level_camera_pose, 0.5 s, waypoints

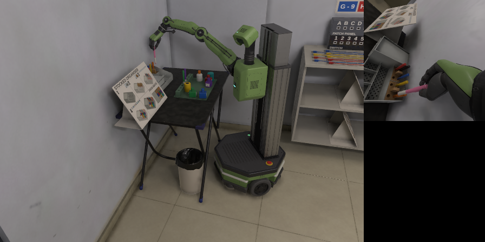R -255 669 2151, -29 93 22, -71 -5 -70, 5, tips 15 35 124, 23 57 125, 6 54 125, -11 43 55. Base. Camera 1628, -3 53 85, 100 6 0
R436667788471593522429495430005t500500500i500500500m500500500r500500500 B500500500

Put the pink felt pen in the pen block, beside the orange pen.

R436683788470593519435494424000t501513496i498491497m500494497
